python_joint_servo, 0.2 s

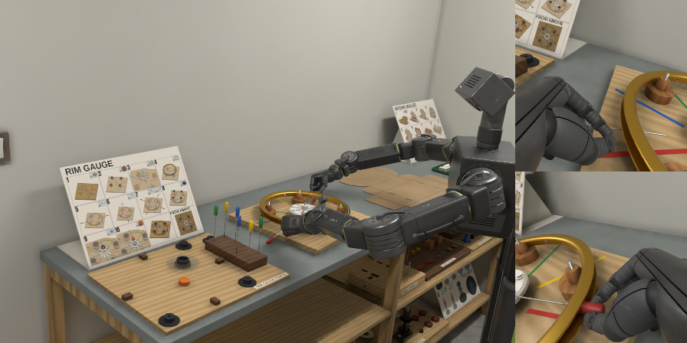R joints 58 69 -76 79 144 -32 -10, 578 -329 54, 6 79 -62, 100 -7 0, 2, tips 12 28 104, 13 47 106, 6 38 53, -9 36 47, -18 33 44. L joints 71 41 -93 97 30 -23 115, 597 33 57, 9 -78 -61, -99 -11 -1, 0, tips 13 -33 104, 14 -44 104, 5 -37 56, -8 -34 50, -17 -32 46. Torso joints 713. Base. Camera 325 1698 787, 22 -92 -31, -97 -25 7
right.servo_j([1.014, 1.200, -1.320, 1.376, 2.505, -0.555, -0.178])
right.gripper.move(0.002)
right.move_thumb(0.012, 0.028, 0.104)
right.move_index(0.013, 0.047, 0.106)
right.move_middle(0.006, 0.038, 0.053)
right.move_ring(-0.009, 0.036, 0.047)
right.move_little(-0.018, 0.033, 0.044)
left.servo_j([1.241, 0.721, -1.616, 1.687, 0.528, -0.401, 1.999])
left.gripper.move(0.000)
left.move_thumb(0.013, -0.033, 0.104)
left.move_index(0.014, -0.044, 0.104)
left.move_middle(0.005, -0.037, 0.056)
left.move_ring(-0.008, -0.034, 0.050)
left.move_little(-0.017, -0.032, 0.046)
torso.move(0.713)
base.move(0.000, 0.000, 0.000)

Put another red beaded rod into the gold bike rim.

right.servo_j([1.014, 1.201, -1.322, 1.383, 2.503, -0.550, -0.175])
right.gripper.move(0.000)
right.move_thumb(0.015, 0.040, 0.100)
right.move_index(0.016, 0.036, 0.101)
right.move_little(-0.017, 0.034, 0.044)
left.move_thumb(0.013, -0.035, 0.103)
left.move_index(0.015, -0.043, 0.104)
left.move_middle(0.005, -0.037, 0.057)
